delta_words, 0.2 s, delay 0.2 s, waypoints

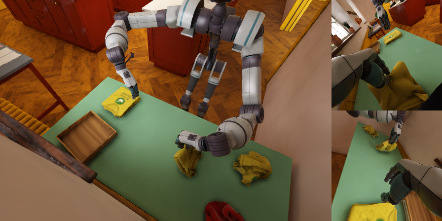R -196 785 696, 0 100 -1, 52 -1 -86, 41, tips 21 27 153, 30 89 154, 6 89 154. L 123 810 341, -8 100 4, 87 9 -48, 0, tips 22 -45 154, 30 -65 155, 5 -62 154. Base. Camera 974, 2 82 58, 100 -2 0

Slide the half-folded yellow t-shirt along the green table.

R away 1 tipaway 0 open 1t500500500m500501500 L right 23 up 42 near 13 tipaway 0t502477492i499515494m501507496 B500500500
